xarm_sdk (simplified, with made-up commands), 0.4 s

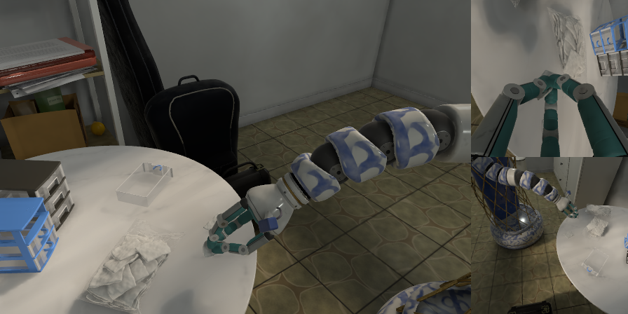R 624 34 73, 74 30 -60, 60 -69 40, 0, tips 0 -5 148, 6 3 148, -9 8 148. Camera 514 451 529, 16 -83 -54, -98 -19 0
arm.set_servo_cartesian([623.9, 34.4, 72.5, 146.4, -43.9, 65.8])
arm.set_gripper_position(0)
arm.move_thumb(0.0, -5.5, 147.8)
arm.move_index(6.3, 2.6, 148.4)
arm.move_middle(-8.7, 7.7, 148.0)

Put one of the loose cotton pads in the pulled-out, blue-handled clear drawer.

arm.set_servo_cartesian([630.5, 29.3, 90.0, 146.3, -43.9, 65.9])
arm.set_gripper_position(210)
arm.move_thumb(0.0, 20.1, 130.7)
arm.move_index(-25.5, -15.1, 119.8)
arm.move_middle(23.0, -14.0, 121.2)
